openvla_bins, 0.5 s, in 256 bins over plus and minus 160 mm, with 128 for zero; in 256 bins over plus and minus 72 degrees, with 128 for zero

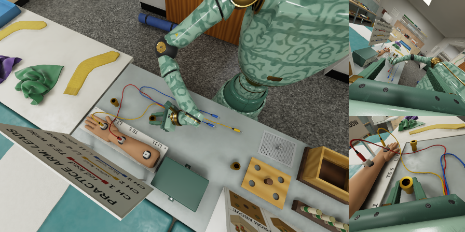R -100 14 745, -84 4 54, 20 -90 38, 30. L 466 67 304, -91 -33 24, 32 -94 -10, 110. Base. Camera 737, -3 -38 -93

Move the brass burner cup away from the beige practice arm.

128 131 135 128 128 128 46 128 128 128 128 128 128 255 128 128 128
